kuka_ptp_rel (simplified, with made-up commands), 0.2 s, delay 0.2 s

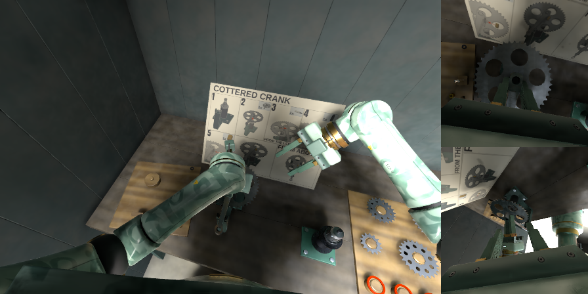R joints 34 33 -30 93 120 -109 110, 431 -149 223, -14 67 -73, -70 -59 -40, 50. L joints 21 3 -50 100 38 -112 76, 407 -3 127, 39 -7 -92, -19 -98 0, 24. Torso joints 460. Base. Head 5 52. Camera 106 6 690, 61 5 -79, 9 -100 0

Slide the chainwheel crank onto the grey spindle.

R: PTP_REL {A1 0.03, A2 -0.02, A3 0.00, A4 -0.10, A5 0.02, A6 -0.02, A7 -0.05}
L: PTP_REL {A1 0.03, A2 0.05, A3 -0.13, A4 -0.35, A5 -0.20, A6 0.50, A7 -0.13}
L: GRIP(14.2)
